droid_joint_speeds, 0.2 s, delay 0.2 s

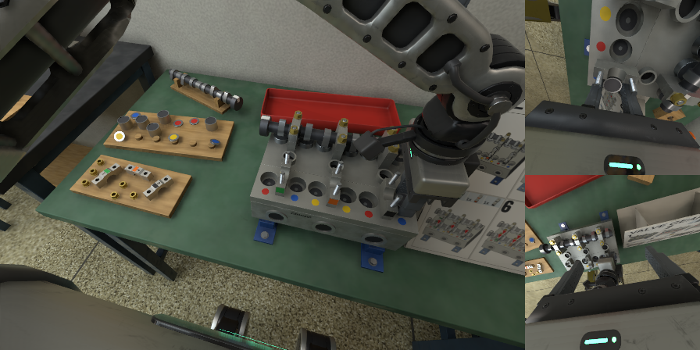R joints 128 33 -108 82 -60 99 -134, 468 -178 350, 0 0 -100, 0 -100 0, 110. L joints 115 -15 -118 83 -57 53 -8, 359 -157 131, 0 -15 -99, 100 0 0, 31. Torso joints 377. Base. Head 14 53. Camera 111 18 461, 58 15 -80, 25 -97 0

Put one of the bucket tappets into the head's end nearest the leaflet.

[0.00, 0.00, 0.00, 0.00, 0.00, 0.00, 0.00, 0.00, -0.01, 0.00, -0.01, 0.00, -0.01, -0.01, 0.00, 0.81, 0.000, 0.000, 0.000, 0.00, 0.00, 0.00]
